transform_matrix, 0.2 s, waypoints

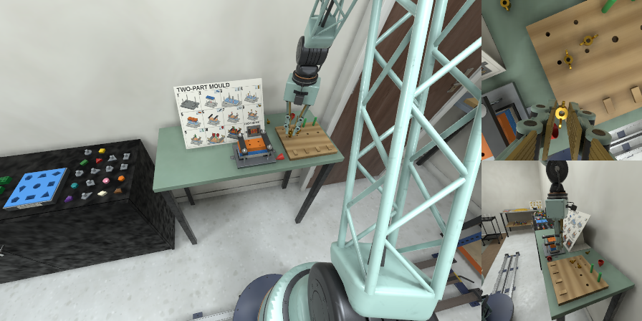R 686 -172 134, 1 -1 -100, -51 -86 0, 17. Camera 56 195 726, 63 -13 -76, -20 -98 0
matrix: 0.863 -0.505 0.006 0.686 -0.505 -0.863 -0.007 -0.172 0.008 0.003 -1.000 0.134; gripper: 0.017

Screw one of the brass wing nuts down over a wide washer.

matrix: 0.868 -0.497 0.002 0.674 -0.497 -0.868 -0.005 -0.125 0.004 0.003 -1.000 0.150; gripper: 0.009
